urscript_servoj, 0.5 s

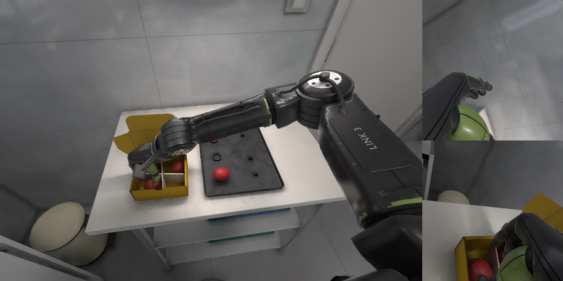R joints 92 17 -107 101 61 -39 54, 445 101 899, -5 13 -99, 65 75 6, 29, tips 15 14 124, 15 73 125, 7 44 67, -10 42 60, -22 40 54. L joints 3 37 86 128 93 -97 93, 273 466 1201, 72 -68 11, -68 -67 31, 96, tips 15 12 123, 21 -106 124, 4 -106 125, -13 -107 122, -28 -104 102. Torso joints 404. Base. Head -13 46. Camera 100 -16 1374, 67 -16 -72, -23 -97 0
servoj([1.6080, 0.2927, -1.8664, 1.7680, 1.0584, -0.6801, 0.9457]) # right
rq_move(177) # right
set_thumb([0.015, 0.014, 0.124]) # right
set_index([0.015, 0.073, 0.125]) # right
set_middle([0.007, 0.044, 0.067]) # right
set_ring([-0.010, 0.042, 0.060]) # right
set_little([-0.022, 0.040, 0.054]) # right
servoj([0.0547, 0.6479, 1.4959, 2.2282, 1.6250, -1.6940, 1.6303]) # left
rq_move(0) # left
set_thumb([0.015, 0.012, 0.123]) # left
set_index([0.021, -0.106, 0.124]) # left
set_middle([0.004, -0.106, 0.125]) # left
set_ring([-0.013, -0.107, 0.122]) # left
set_little([-0.028, -0.104, 0.102]) # left
set_torso([0.404])
set_base([0.000, 0.000, 0.0000])
set_head([-0.2307, 0.8033])

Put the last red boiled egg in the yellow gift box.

servoj([1.5777, 0.4868, -1.7966, 2.0784, 0.6440, -0.9895, 1.3872]) # right
rq_move(185) # right
set_thumb([0.015, 0.018, 0.124]) # right
set_index([0.015, 0.075, 0.125]) # right
set_middle([0.006, 0.044, 0.073]) # right
set_ring([-0.010, 0.040, 0.066]) # right
set_little([-0.022, 0.040, 0.059]) # right
servoj([0.0553, 0.6530, 1.4949, 2.2257, 1.6251, -1.6935, 1.6336]) # left
set_torso([0.402])
set_base([0.000, 0.000, 0.0002])
